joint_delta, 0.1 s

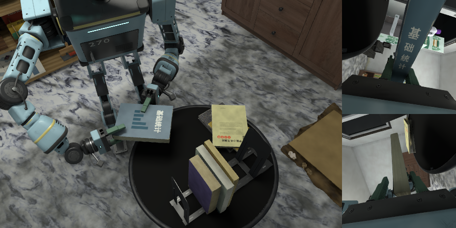R joints 114 31 -134 78 -144 -65 127, 510 -69 139, -12 99 0, 0 0 -100, 59. L joints 17 17 -27 124 32 -17 -112, 444 39 134, 77 -64 -1, 1 0 100, 29. Torso joints 374. Base. Camera 1188 -82 1100, -57 19 -80, 35 94 -3

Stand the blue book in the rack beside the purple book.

R501506497499497493500500 L502504495499502514497471
